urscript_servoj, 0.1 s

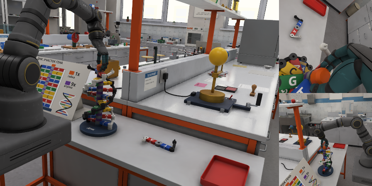R joints -16 23 -4 83 -19 91 131, 471 35 301, 8 17 -98, -42 -89 -18, 34, tips 13 16 104, 18 63 105, 4 62 105. Torso joints 572. Base. Camera -341 -646 487, 83 49 -27, 52 -85 7
servoj([-0.2800, 0.4034, -0.0617, 1.4533, -0.3321, 1.5816, 2.2804])
rq_move(148)
set_thumb([0.013, 0.016, 0.104])
set_index([0.018, 0.063, 0.105])
set_middle([0.004, 0.062, 0.105])
set_torso([0.572])
set_base([0.000, 0.000, 0.0000])

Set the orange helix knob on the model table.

servoj([-0.2780, 0.4804, -0.1005, 1.3459, -0.2253, 1.7013, 2.5226])
rq_move(170)
set_thumb([0.013, 0.020, 0.104])
set_index([0.018, 0.059, 0.105])
set_middle([0.004, 0.057, 0.105])
set_base([0.000, 0.000, 0.0001])
